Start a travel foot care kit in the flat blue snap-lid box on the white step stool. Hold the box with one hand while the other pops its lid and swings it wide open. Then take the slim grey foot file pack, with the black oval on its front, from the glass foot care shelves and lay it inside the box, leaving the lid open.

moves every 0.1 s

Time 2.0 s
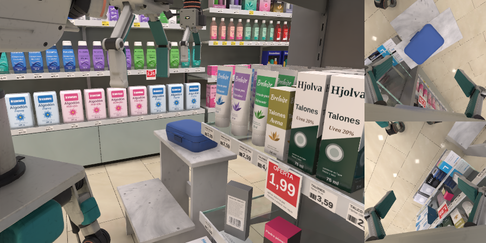C516 R483516366500600500535500594144e455450286 L508514503500600500535500594144e438409529

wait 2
L502501498
L506502495499499500500
L510504491498498501500e512509504
L514505488497497501500e517514506
L518507484496496501500e521518508
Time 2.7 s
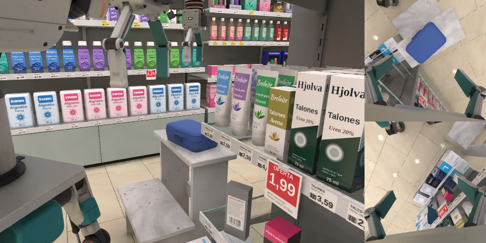C516 R483516366500600500535500594144e456451286 L511515501499600498533502594144e441411530

L522508480495494501500e525522508
L525510476494493502500e529528509
L527513474493491503500e531534510
L529514471491489503500e532540511
L529515471489486504500e530545512
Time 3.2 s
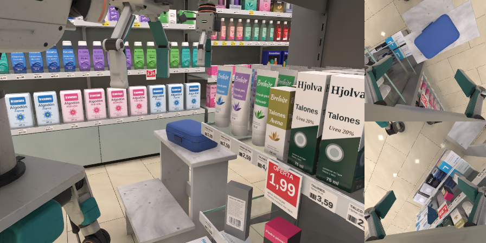C516 R483516366500600500535500594144e456451286 L521519491496599490523511597144e453423533

L528515471488484504500e527551513
L527518473487481506500e525557512
L526519477486478507500e519561512
L524520483484475508500e514564511
L522521490484473510500e507568512
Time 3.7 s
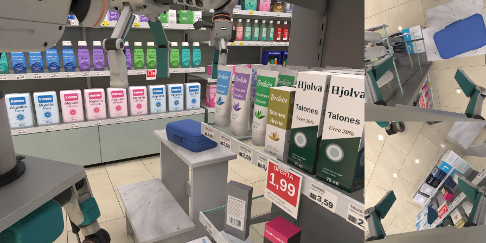C516 R483516366500600500535500594144e456451286 L532526481493595470494530595144e463445538

L519523499483470512500e498571510
L514526509484468514500e493572510
L510528519484466516500e483571508
L503530530484464517500e477568506
L496534540485463519500e468563505
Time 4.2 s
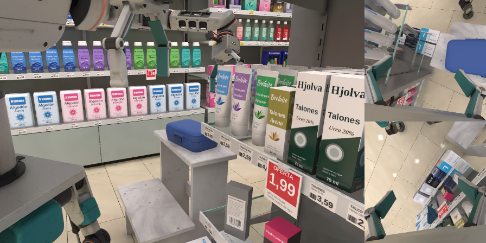C516 R483516366500600500535500594144e455450286 L537536485494584446447544573144e460473541

L489537549486462520500e462560503
L481538555487463520500e458552502
L473538559487464520500e455546500
L466538561488465520500e453539499
L461536561489466520500e453533498
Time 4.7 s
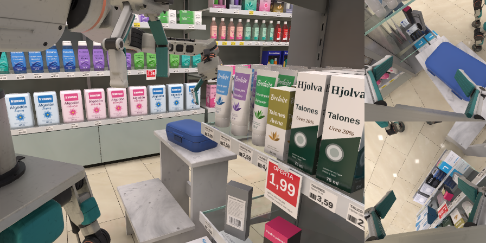C516 R483516366500600500535500594144e455450286 L530551507506571430409533526144e443495542

L456534559491468519500e454526498
L454531556492471518500e456522496
L454527551493474516500e460517496
L456522544494478513500e465513496
L460518537495481511500e470509497
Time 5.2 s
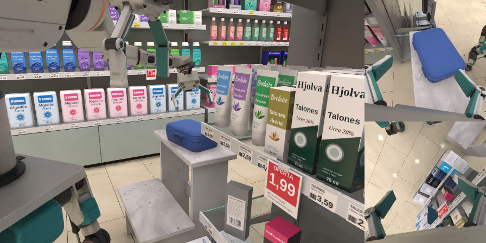C516 R483516366500600500535500594144e456451286 L511563530520565426402510483144e425505540

L467514529496485509500e476506497
L474510522497489507500e482504497
L483507514498493505500e489502498
Le495501499
L496502503
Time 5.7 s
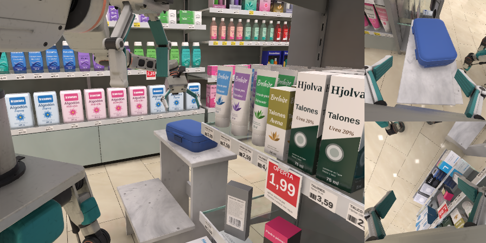C516 R483516366500600500535500594144e455450286 L501567539525563427406500467144e417506539

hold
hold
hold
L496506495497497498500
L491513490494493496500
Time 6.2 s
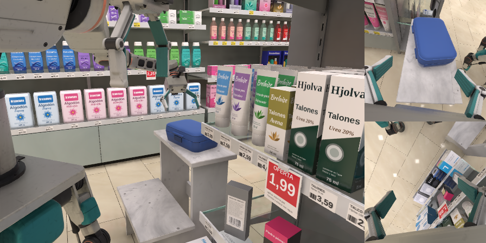C516 R483516366500600500535500594144e456450286 L501568539526563427406499466144e417507539

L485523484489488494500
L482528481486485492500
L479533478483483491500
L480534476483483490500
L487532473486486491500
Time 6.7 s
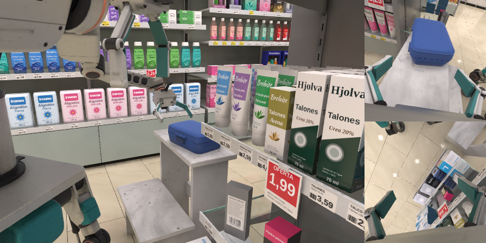C516 R483516366500600500535500594144e456451286 L493579531546545424414501448144e404521528

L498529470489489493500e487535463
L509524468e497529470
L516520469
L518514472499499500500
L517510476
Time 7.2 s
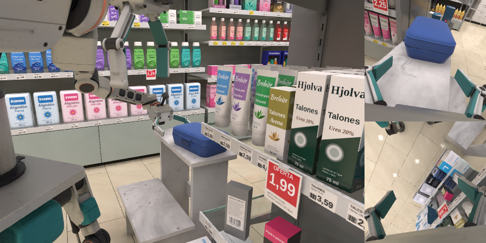C516 R483516366500600500535500594144e456451286 L496589519556534425420500440144e402532516

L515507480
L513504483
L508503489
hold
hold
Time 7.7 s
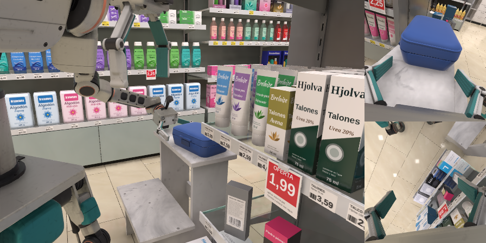C516 R483516366500600500535500594144e456451286 L501591512556535425420500440144e403535514

hold
hold
L505499490
L510499481
L514499476500501500500
L514500476
